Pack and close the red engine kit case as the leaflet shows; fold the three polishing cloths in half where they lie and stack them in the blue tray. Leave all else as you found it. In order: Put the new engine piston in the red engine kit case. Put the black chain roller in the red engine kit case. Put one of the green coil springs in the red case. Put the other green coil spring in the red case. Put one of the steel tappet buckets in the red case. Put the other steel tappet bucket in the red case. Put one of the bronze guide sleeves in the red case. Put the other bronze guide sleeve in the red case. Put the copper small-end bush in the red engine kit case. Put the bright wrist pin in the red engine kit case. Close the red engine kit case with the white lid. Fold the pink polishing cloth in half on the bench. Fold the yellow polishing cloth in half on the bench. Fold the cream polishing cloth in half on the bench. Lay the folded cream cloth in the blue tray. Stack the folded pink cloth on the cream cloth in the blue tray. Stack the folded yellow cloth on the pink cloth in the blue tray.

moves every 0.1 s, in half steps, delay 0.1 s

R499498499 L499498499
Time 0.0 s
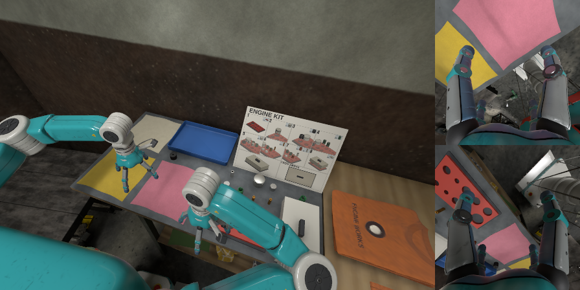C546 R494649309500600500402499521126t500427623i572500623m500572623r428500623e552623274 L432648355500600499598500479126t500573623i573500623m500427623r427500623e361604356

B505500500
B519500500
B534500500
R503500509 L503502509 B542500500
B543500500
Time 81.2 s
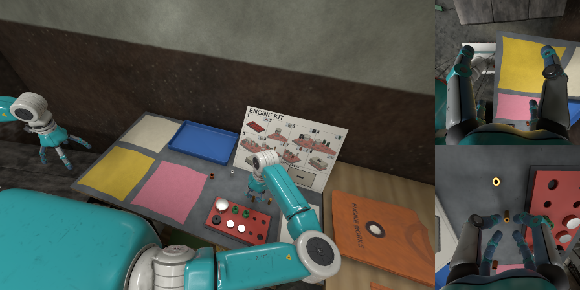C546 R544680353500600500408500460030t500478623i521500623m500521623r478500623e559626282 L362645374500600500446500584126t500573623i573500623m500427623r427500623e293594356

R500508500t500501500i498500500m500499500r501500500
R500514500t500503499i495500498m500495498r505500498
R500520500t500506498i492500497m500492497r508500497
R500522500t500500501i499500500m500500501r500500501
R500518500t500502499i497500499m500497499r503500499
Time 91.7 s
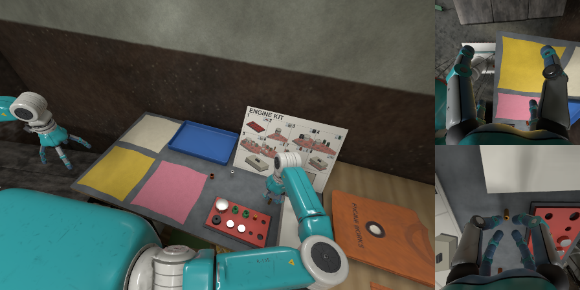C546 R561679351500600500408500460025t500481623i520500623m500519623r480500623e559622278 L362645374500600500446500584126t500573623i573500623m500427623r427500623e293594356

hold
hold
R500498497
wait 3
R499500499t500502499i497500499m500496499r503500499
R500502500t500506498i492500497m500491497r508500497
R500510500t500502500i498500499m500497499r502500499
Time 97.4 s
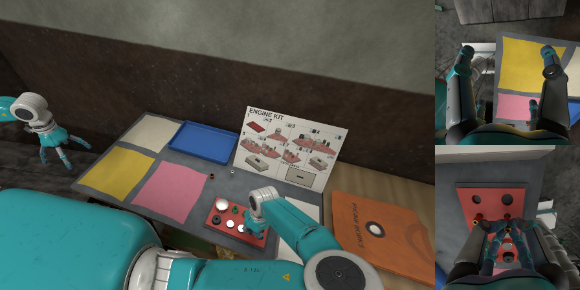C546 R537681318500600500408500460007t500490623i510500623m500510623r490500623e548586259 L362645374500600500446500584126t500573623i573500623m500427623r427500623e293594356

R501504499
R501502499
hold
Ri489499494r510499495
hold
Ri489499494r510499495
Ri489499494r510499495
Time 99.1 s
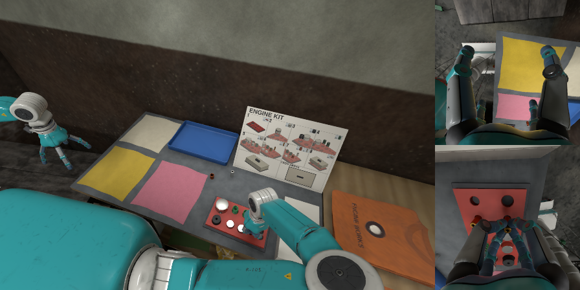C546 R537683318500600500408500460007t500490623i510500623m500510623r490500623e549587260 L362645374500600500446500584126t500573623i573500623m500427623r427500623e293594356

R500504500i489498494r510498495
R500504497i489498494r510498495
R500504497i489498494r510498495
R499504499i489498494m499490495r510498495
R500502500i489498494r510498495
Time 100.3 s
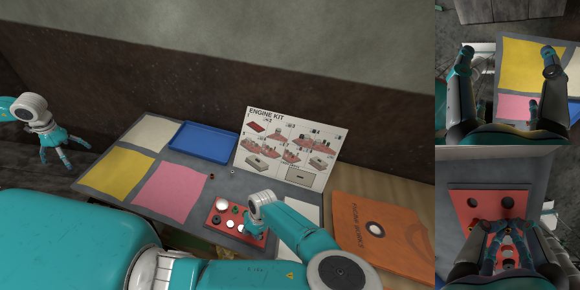C546 R537685318500600500408500460008t500490623i510500623m500511624r489500623e550589260 L362645374500600500446500584126t500573623i573500623m500427623r427500623e293594356

Rt500498500i502500500m500502500r498500500
Rt500497500i503500500m500503500r497500500
Rt500496500i504500500m500504500r496500500
Rt500493500i508500500m500508500r493500500
hold
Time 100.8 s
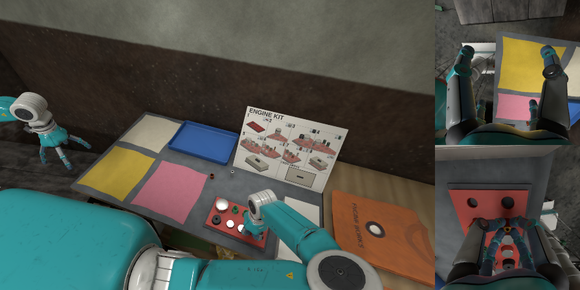C546 R537685318500600500408500460018t500485623i515500624m500515624r485500623e550589260 L362645374500600500446500584126t500573623i573500623m500427623r427500623e293594356

Rm500504500
Rt500498500i502500500
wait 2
R499494499t500496500i504500500m500504500r496500500
R499488499
R500478500
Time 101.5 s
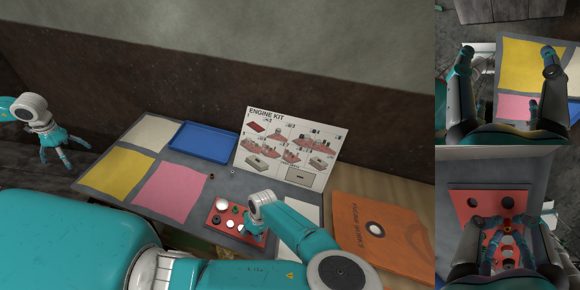C546 R537685318500600500408500460029t500479623i521500623m500521624r479500623e550588260 L362645374500600500446500584126t500573623i573500623m500427623r427500623e293594356

R499470501r498500500
R494460506
R486458517m500501499
R475470541
R464488560
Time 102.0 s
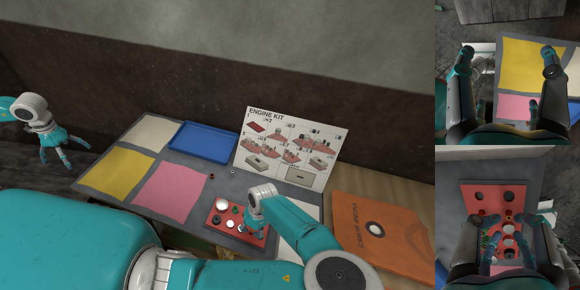C546 R535676321500600500408500460033t500477623i524500624m500523623r477500623e550588260 L362645374500600500446500584126t500573623i573500623m500427623r427500623e293594356

R458498572e562656554
R457498576
R454496579
R454498579
R454500576
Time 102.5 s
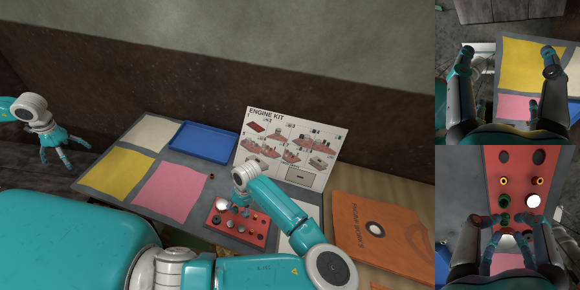C546 R523675341500600501408500460034t500477623i524500624m500524623r477500623e559625281 L362645374500600500446500584126t500573623i573500623m500427623r427500623e293595356

R454498576
R452498577
R452498577e466518594
R455498577e466504583
R457496576e461504580
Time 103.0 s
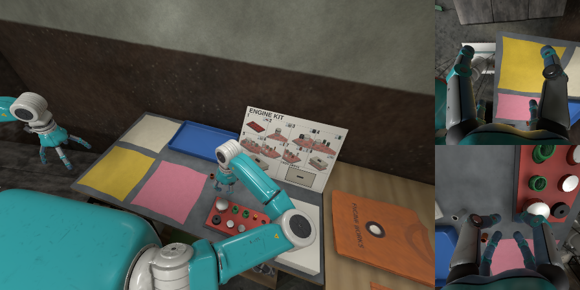C546 R511675363501600500408501460034t500477623i524500624m500524623r477500623e552634307 L362645374500600500446500584126t500573623i573500623m500427623r427500623e293595356

R457498573e460502573
R458502566e462490562
R467510555e467492549
R477520539
R488526522
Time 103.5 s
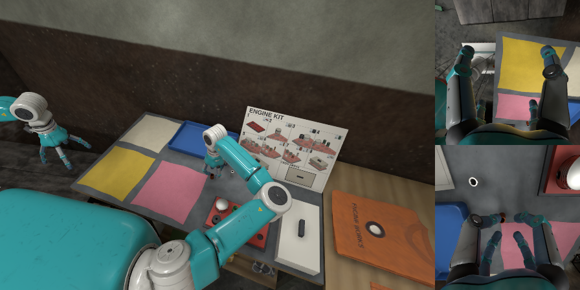C546 R500677380501600500408501460034t500477623i524500624m500524623r477500623e542634323 L362645374500600500446500584126t500573623i573500623m500427623r427500623e293595356

R494522508
R499516501
R499508499
hold
hold
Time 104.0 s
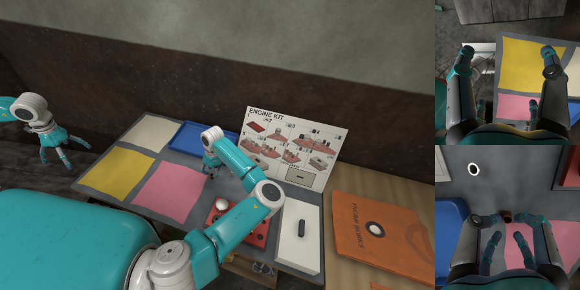C546 R499682383501600501408501460034t500477623i524500624m500524623r477500623e541636323 L362645374500600500446500584126t500573623i573500623m500427623r427500623e293594356

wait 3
R501500499t500501500i499500499m500499500r501500499
R501504499
R500510500i499500500r501500500
R500514500
R500518500
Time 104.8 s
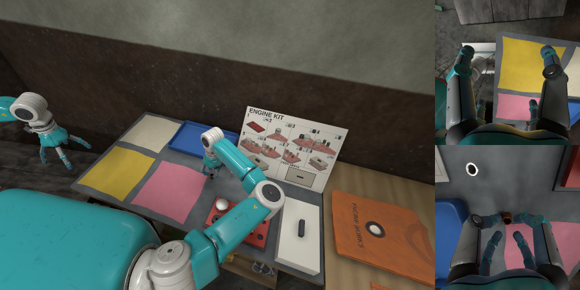C546 R499684383501600501408501460032t500477623i523500623m500523623r477500623e541637323 L362645374500600500446500584126t500573623i573500623m500427623r427500623e293594356

R499520499
R499520499
R501514499
R501508499
R499504499
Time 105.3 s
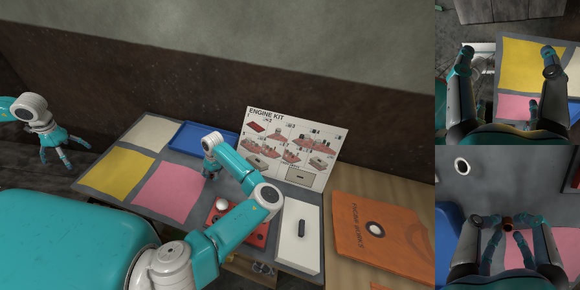C546 R499690383500600501408501460032t500478623i523500623m500523623r478500623e540639323 L362645374500600500446500584126t500573623i573500623m500427623r427500623e293594356

hold
hold
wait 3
Rt500505500i494500500m500496500r505500500
R501498499
Rt500505500i494500500m500496500r505500500
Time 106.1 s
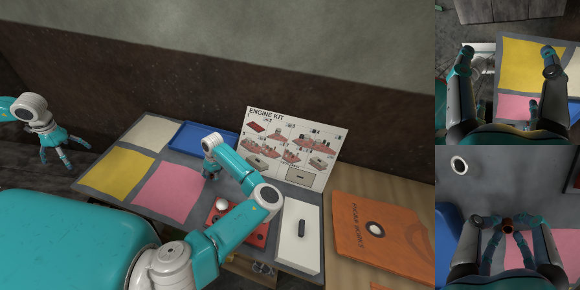C546 R499690383500600501408501460027t500481623i519500624m500521623r480500623e540639323 L362645374500600500446500584126t500573623i573500623m500427623r427500623e293594356

Rt500505500i494500500m500496500r506500500
Rt500505500i494500500m500496500r506500500
Rt500505500i494500500m500496500r506500500
Rt500505500i498500499m500495500r501500499
Rt500501499i496500498m500499499r504500498
Rt500504497i491500495m500494497r510500495
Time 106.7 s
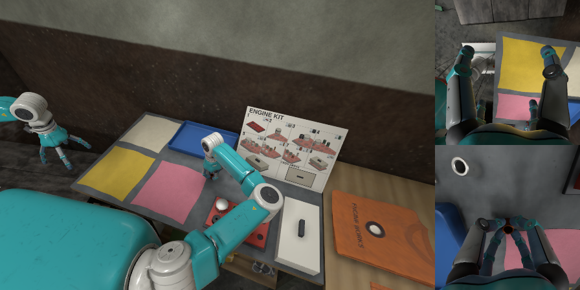C546 R499690383500600501408501460017t500487624i515500624m500517624r484500624e540639323 L362645374500600500446500584126t500573623i573500623m500427623r427500623e293594356

Rt500507495i486500493m500489494r515500493
Rt500508496i486500493m500488494
hold
hold
R499494499
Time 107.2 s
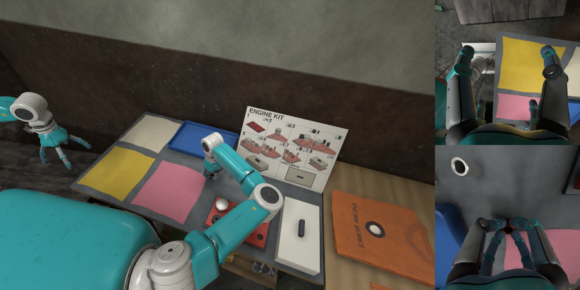C546 R499690383500600501408501460015t500488623i514500623m500516622r486500623e540639323 L362645374500600500446500584126t500573623i573500623m500427623r427500623e293594356

R499488499
R499480499
R500470497
R500458497
R500448497
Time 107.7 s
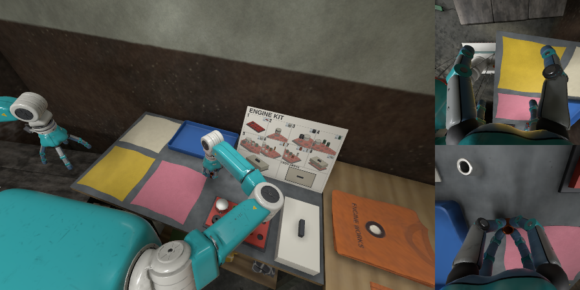C546 R499686383501600501408501460015t500488623i514500623m500516622r486500623e541637323 L362645374500600500446500584126t500573623i573500623m500427623r427500623e293594356

R507442487
R516444473
R530462454
R540484438
R545496431499500501500
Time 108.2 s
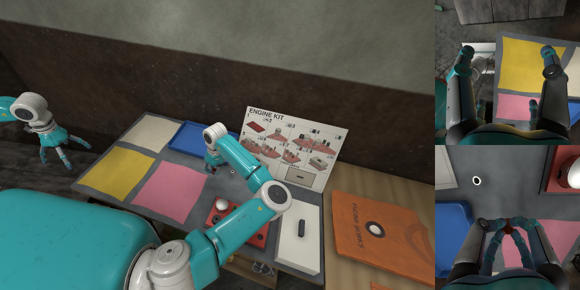C546 R504674376501600501408501460015t500488623i514500623m500516622r486500623e547631315 L362645374500600500446500584126t500573623i573500623m500427623r427500623e293594356

R546498430
R546498430
R546498430
R546498430
R545496431
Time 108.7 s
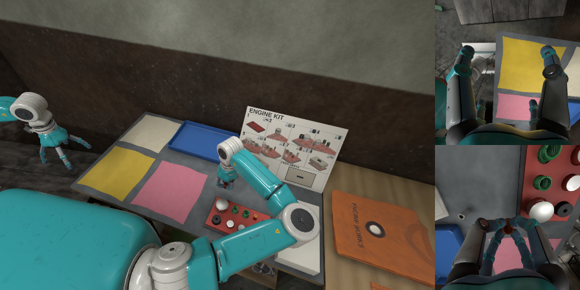C546 R517674357500600500408500460015t500488623i514500623m500516622r486500623e557625294 L362645374500600500446500584126t500573623i573500623m500427623r427500623e293595356

R545496431
R546498430
R546498430
R546496430
R545496431
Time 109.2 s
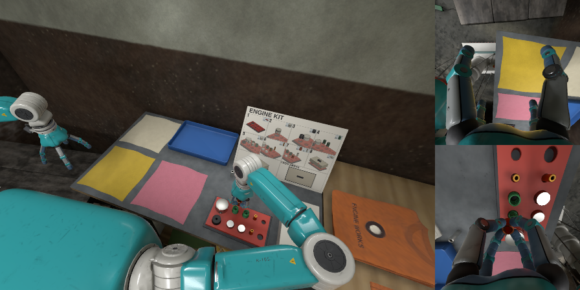C546 R529674338500600500408500460015t500488623i514500623m500516622r486500623e558609270 L362645374500600500446500584126t500573623i573500623m500427623r427500623e293595356

R546496433
R547498431
R546498433501500499500
R540506438
R535518449
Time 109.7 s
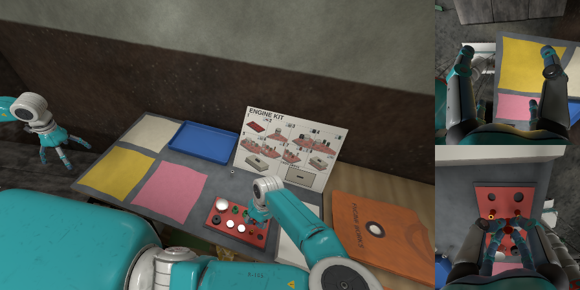C546 R542675320500600501408501460015t500488623i514500623m500516622r486500623e547585255 L362645374500600500446500584126t500573623i573500623m500427623r427500623e293594356

R520532469
R509540489
R503536497
R501526499
R500514500
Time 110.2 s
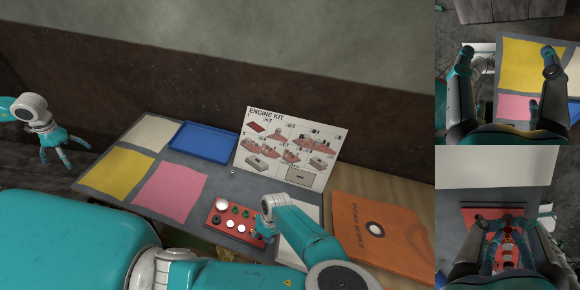C546 R545684315500600500408500460015t500488623i514500623m500516622r486500623e548587256 L362645374500600500446500584126t500573623i573500623m500427623r427500623e293594356

R499506499
hold
hold
R500498500
hold
hold
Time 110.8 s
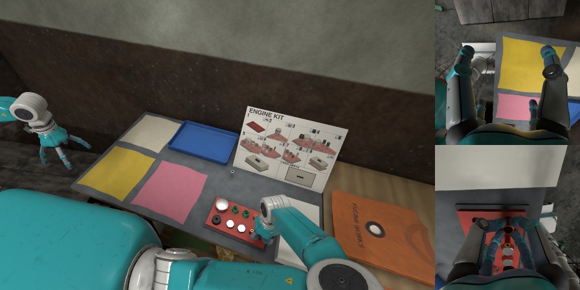C546 R545685315500600500408500460015t500488623i514500623m500516622r486500623e548588257 L362645374500600500446500584126t500573623i573500623m500427623r427500623e293594356

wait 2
R500498500
hold
R500500500
R499502499
R499504499
R500504500
R501504499
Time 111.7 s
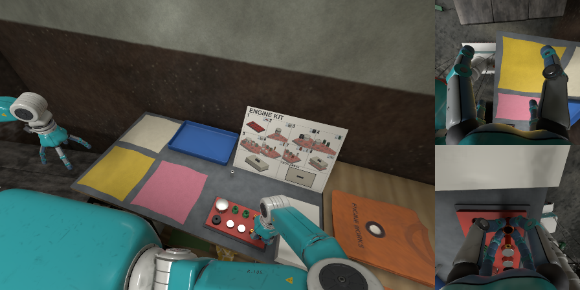C546 R545687315500600500408500460015t500488623i514500623m500516622r486500623e549589257 L362645374500600500446500584126t500573623i573500623m500427623r427500623e293594356

R501504499
R500504500
R500502500
R499500499
hold
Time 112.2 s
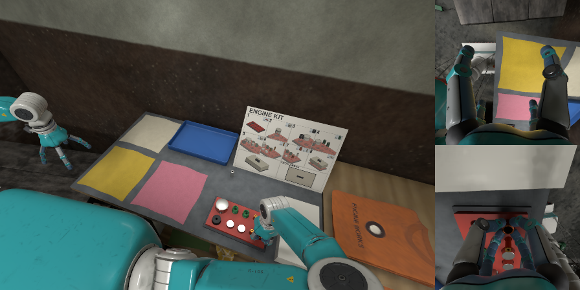C546 R545688315500600500408500460015t500488623i514500623m500516622r486500623e550589257 L362645374500600500446500584126t500573623i573500623m500427623r427500623e293594356

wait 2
Rt500503498i493500497m500495498r507500497
Rt500501500i499500500m500499500r501500500
Rt500498500i502500500m500502500r499500500
Rt500497500i503500500m500503500r497500500
Rt500496499i504500499m500504499r496500499
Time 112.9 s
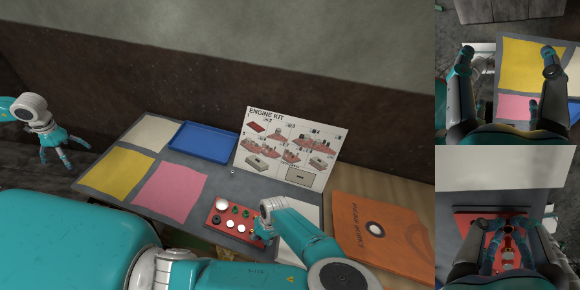C546 R545688315500600500408500460019t500485623i516500624m500518623r484500624e550589257 L362645374500600500446500584126t500573623i573500623m500427623r427500623e293594356

Rt500493500i508500499m500507500r492500499
Rm500505500
Rt500495501i505500500m500502501r496500500
hold
hold
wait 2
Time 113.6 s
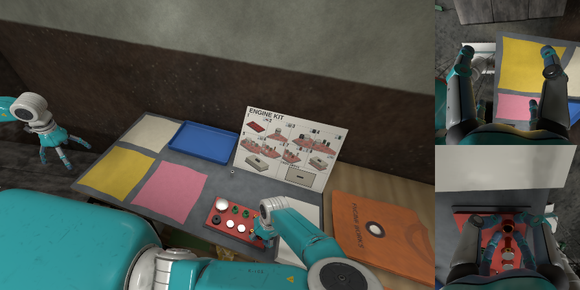C546 R545688315500600500408500460031t500478623i523500623m500522623r477500623e550589257 L362645374500600500446500584126t500573623i573500623m500427623r427500623e293594356

R501494499t500501500i499500500m500499500r501500500
R500490500
R500480500
R499468499
R499454499
R496448507
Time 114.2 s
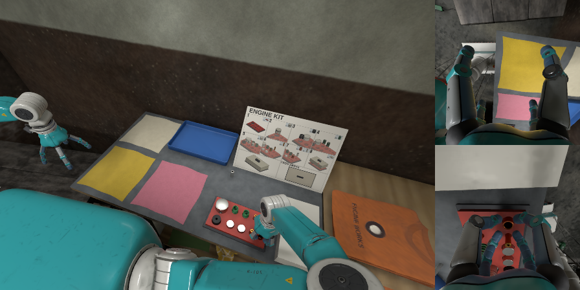C546 R545683315500600500408500460030t500479623i522500623m500522623r478500623e547585256 L362645374500600500446500584126t500573623i573500623m500427623r427500623e293594356

R488456531
R481472558
R476488576
R474496582
R471498585
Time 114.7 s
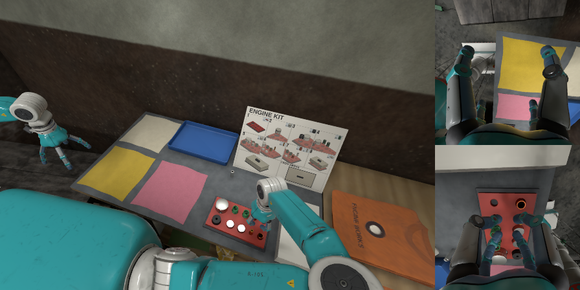C546 R541676328500600500408500460030t500479623i522500623m500522623r478500623e555599263 L362645374500600500446500584126t500573623i573500623m500427623r427500623e293594356

R472498586e532604578
R472498586500500500500
R471496585
R472498583
R472498583
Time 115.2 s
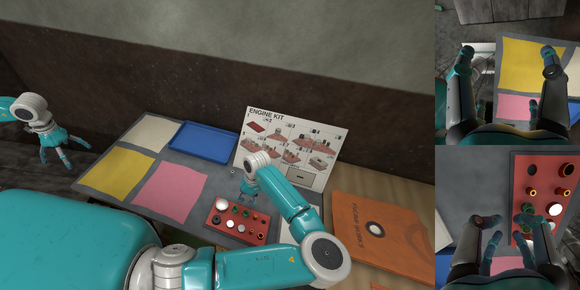C546 R533675352500600500408500460030t500479623i522500623m500522623r478500623e559623286 L362645374500600500446500584126t500573623i573500623m500427623r427500623e293595356

R471498585
R471498585
R474498579500500500500
R477498573
R479500562
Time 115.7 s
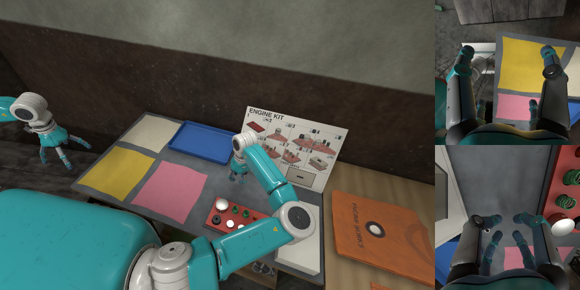C546 R526675375500600500408500460030t500479623i522500623m500522623r478500623e551631309 L362645374500600500446500584126t500573623i573500623m500427623r427500623e293595356

R482506551
R488510534
R494514520
R499512507
R499506501
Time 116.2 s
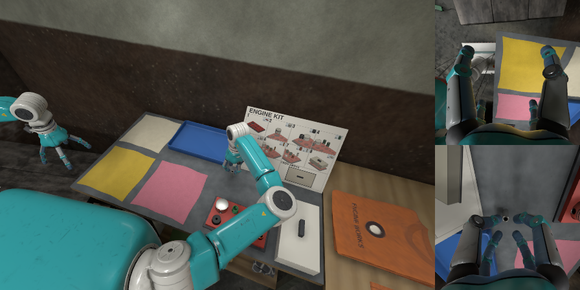C546 R523679385500600500408500460030t500479623i522500623m500522623r478500623e546633317 L362645374500600500446500584126t500573623i573500623m500427623r427500623e293595356

R499502499
hold
hold
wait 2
R501500499t500503499i497500499m500497499r503500499
R501502499t500506498i492500497m500491497r508500497
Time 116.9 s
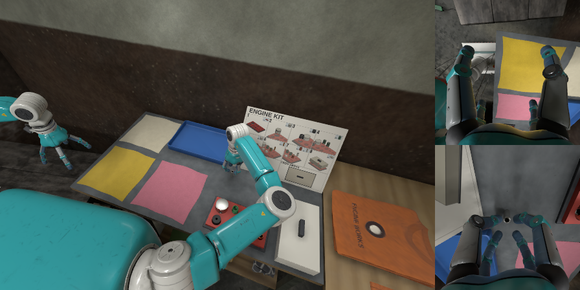C546 R523679385501600500408501460030t500479623i522500623m500522623r478500623e546633317 L362645374500600500446500584126t500573623i573500623m500427623r427500623e293595356

R500508500t500502499i498500499m500497499r502500499
R499514499t500499501i501500501m500501501r499500501
R499520499t500497501
R501522499
R501518499
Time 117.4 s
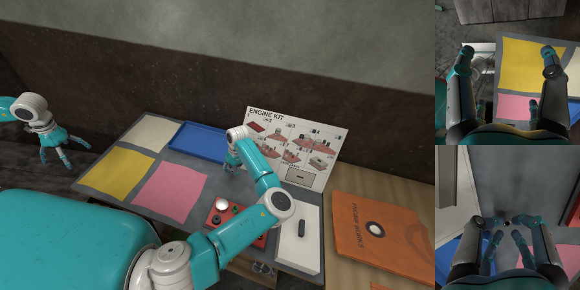C546 R523684385500600500408500460026t500480623i520500623m500519623r480500623e546636316 L362645374500600500446500584126t500573623i573500623m500427623r427500623e293595356

R499514499
R499508499
R500504500
hold
R500498497
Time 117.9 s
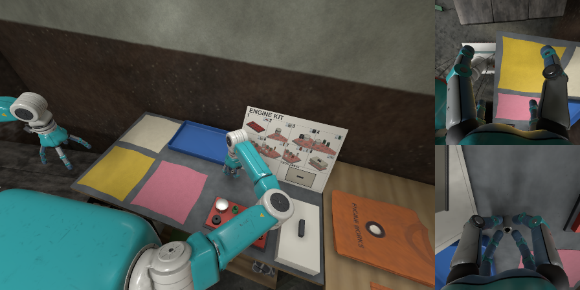C546 R523687386500600500408500460027t500480623i520500623m500520623r480500623e546637316 L362645374500600500446500584126t500573623i573500623m500427623r427500623e293595356

hold
hold
hold
Rt500505500i495500500m500495500r505500500
hold
Rt500505500i495500500m500494500r505500500
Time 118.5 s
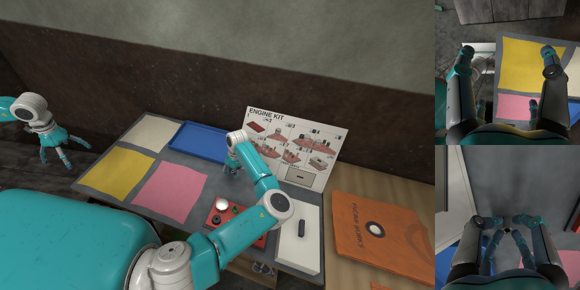C546 R523687385500600500408500460021t500483623i517500623m500517624r482500623e546637316 L362645374500600500446500584126t500573623i573500623m500427623r427500623e293595356

Rt500505500i495500500m500494500r505500500
Rt500505500i495500500m500494500r505500500
Rt500505500i495500500m500494500r505500500
Rt500500499i495500500m500499499r506500500
Rt500502499i498500499m500496498r503500499
Rt500506497i493500496m500491495r508500496
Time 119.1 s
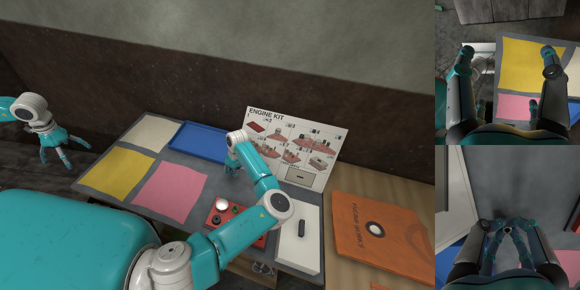C546 R523687385500600500408501460012t500487623i512500624m500513624r487500625e546637316 L362645374500600500446500584126t500573623i573500623m500427623r427500623e293595356

Rt500509496i488500493m500486493r512500493
Rt500509496i488500493m500486493r513500493
Rr512500493
hold
hold
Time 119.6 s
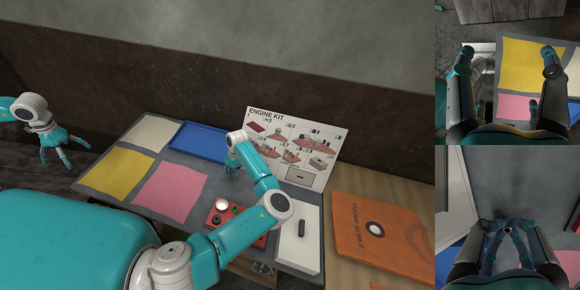C546 R523687385500600500408500460010t500488623i511500623m500511624r488500624e546637316 L362645374500600500446500584126t500573623i573500623m500427623r427500623e293595356

R499494499
R499490499
R499480499
R499472499
R501460499
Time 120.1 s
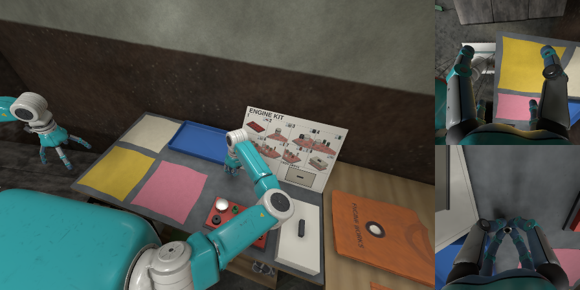C546 R523685385500600500408500460010t500488623i511500623m500511624r488500623e546635316 L362645374500600500446500584126t500573623i573500623m500427623r427500623e293595356

R501452496
R506446486
R512448472
R523464449
R530486434
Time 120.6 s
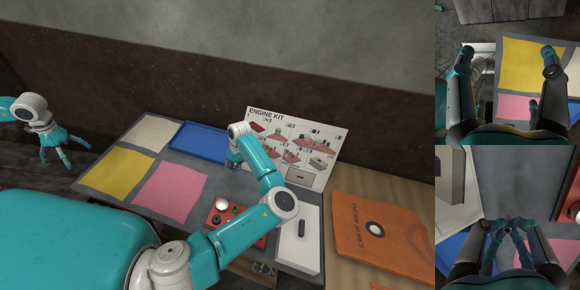C546 R525673381501600500408501460010t500488623i511500623m500511624r488500623e550629312 L362645374500600500446500584126t500573623i573500623m500427623r427500623e293595356

R535496427
R535498427
R535496427
R535496427
R535498427
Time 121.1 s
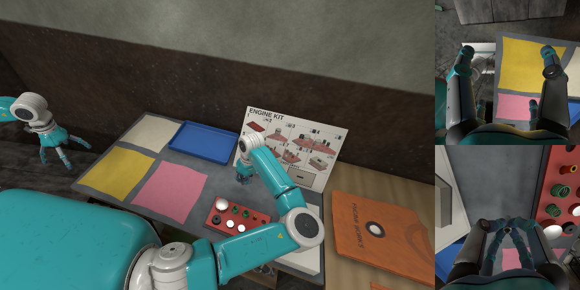C546 R534672362501600500408501460010t500488623i511500623m500511624r488500623e558624291 L362645374500600500446500584126t500573623i573500623m500427623r427500623e293595356

R535498427
R535498427
R535496427
R536496428
R535498430
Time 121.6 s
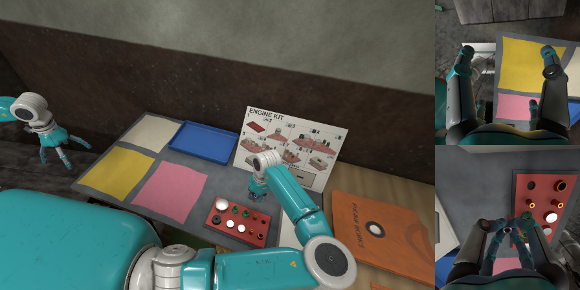C546 R544672342500600500408500460010t500488623i511500623m500511624r488500623e558609269 L362645374500600500446500584126t500573623i573500623m500427623r427500623e293595356

R532504435
R526512444
R517526466
R507536485
R504534496
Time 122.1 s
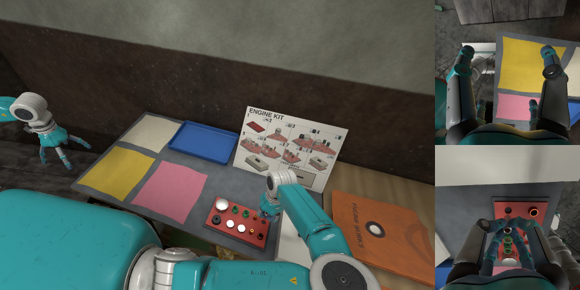C546 R550677329500600500408500460010t500488623i511500623m500511624r488500623e554597261 L362645374500600500446500584126t500573623i573500623m500427623r427500623e293595356

R501524499
R500512500
R499506499
hold
hold
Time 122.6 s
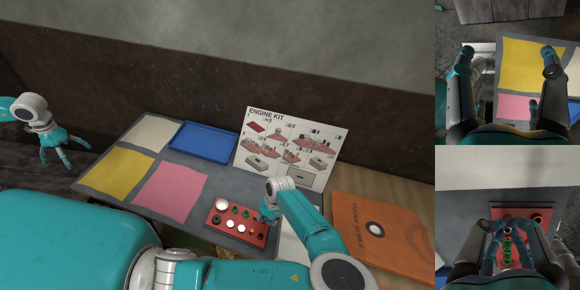C546 R551682329500600500408500460010t500488623i511500623m500511624r488500623e554599262 L362645374500600500446500584126t500573623i573500623m500427623r427500623e293595356

R500498500501500499500
hold
hold
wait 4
R500498500
R500500500
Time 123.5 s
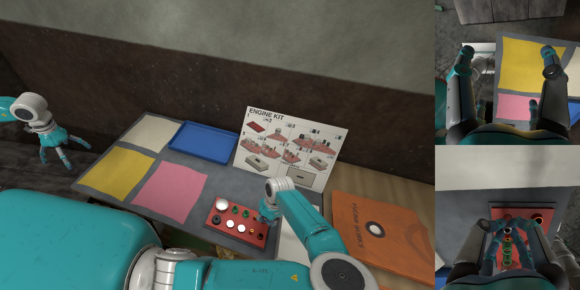C546 R551682329501600500408501460010t500488623i511500623m500511624r488500623e554599262 L362645374500600500446500584126t500573623i573500623m500427623r427500623e293595356

R499504499t500509495i490499495m500488494r513499493
R499506499
R499506499
R500504500
R501504499
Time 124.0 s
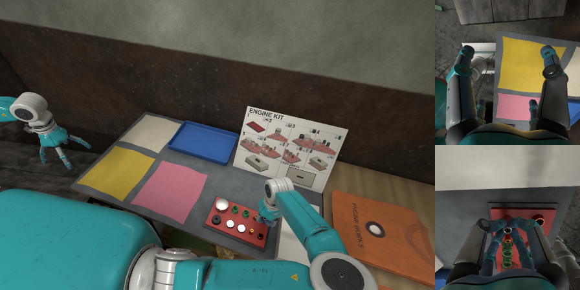C546 R550684329500600500408501460010t500489623i511500623m500512624r488500623e555600262 L362645374500600500446500584126t500573623i573500623m500427623r427500623e293595356

R501502499
R499500499
R499500499
hold
hold
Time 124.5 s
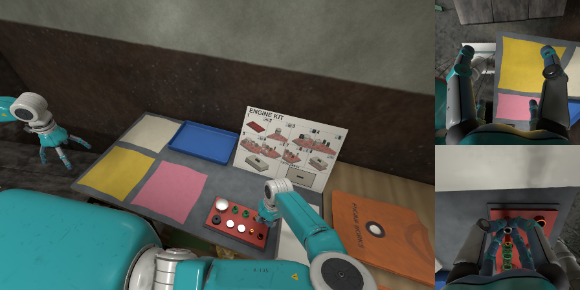C546 R550685329500600500408501460010t500489623i511500623m500512624r488500623e555601262 L362645374500600500446500584126t500573623i573500623m500427623r427500623e293595356

hold
Rt500504498i494500497m500493497r507500497
Rt500499500i499500500m500499500r501500500
Rt500499500i501500500m500501500r498500500
Rt500498500i503500500m500503500r497500500
Rt500497499i504500499m500504499r496500499
